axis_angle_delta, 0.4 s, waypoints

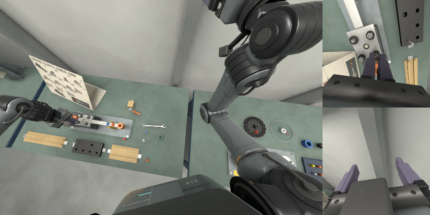R 538 -240 669, 99 0 -14, 0 -100 0, 94. L 446 489 171, 0 0 -100, -67 74 0, 12. Base. Camera 211 -11 826, 30 -7 -95, -21 -98 0

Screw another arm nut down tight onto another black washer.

left position: 0.0 0.3 -0.9; rotation: -0.02 -0.18 0.98 2.9; gripper: 0.0
base: 0.0 0.0 0.0
